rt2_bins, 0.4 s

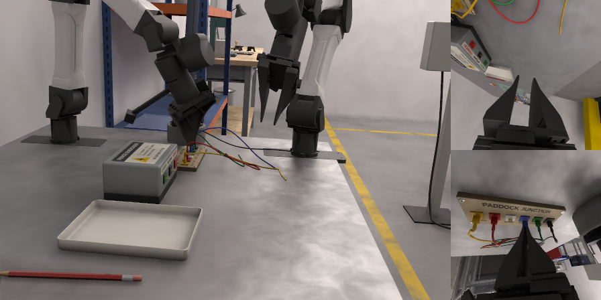R 149 26 902, -20 45 -87, -92 -40 1, 3. L 263 196 990, 53 -23 -82, 20 97 -14, 24. Camera 1118 141 1168, -96 -3 -28, -5 100 4

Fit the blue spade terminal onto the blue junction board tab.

0 128 128 125 130 127 127 255 128 128 128 128 128 128 175
